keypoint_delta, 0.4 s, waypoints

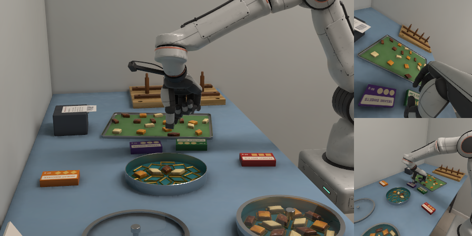R -9 456 1378, -1 100 -2, 22 2 98, 16, tips 24 40 154, 25 93 157, 8 62 105, -14 57 94, -30 55 85. Base. Camera 526, 0 30 96, 100 0 0

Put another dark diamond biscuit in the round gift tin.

R496519582499500507501499497t500500500i500500500m500500500r500500499l500500500 B500500500
